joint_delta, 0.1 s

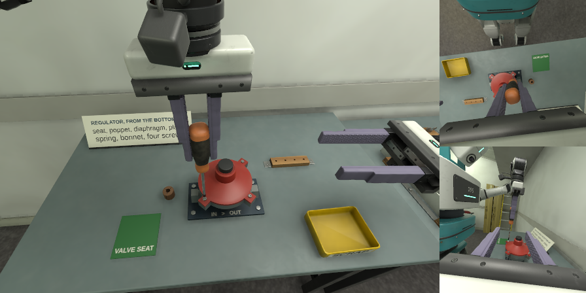R joints 5 66 -6 105 155 -74 97, 375 -201 240, 0 100 0, 100 0 0, 71. L joints 112 19 -83 101 -66 99 -89, 369 31 254, 0 0 -100, -10 99 0, 29. Torso joints 369. Base. Head 0 46. Camera 151 0 489, 70 0 -72, 0 -100 0

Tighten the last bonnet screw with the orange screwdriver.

L536508461503526466774471 E499500
